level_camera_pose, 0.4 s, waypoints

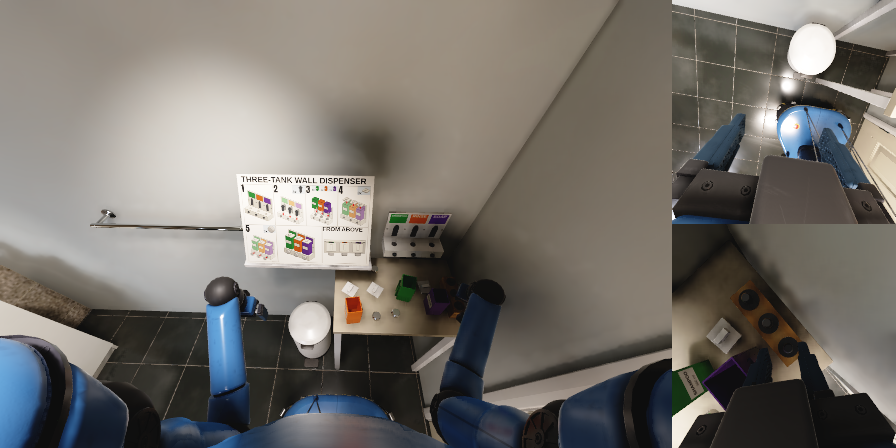R 475 799 354, 22 92 32, 84 -1 -53, 35. L -290 759 282, 1 99 10, 100 0 -3, 94. Base. Camera 925, 0 74 68, 100 0 0
R619700339522592532584499447035 L428690320501599510600500497094 B500500500

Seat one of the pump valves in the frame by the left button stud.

R621712340519593532585500447035 L427690320
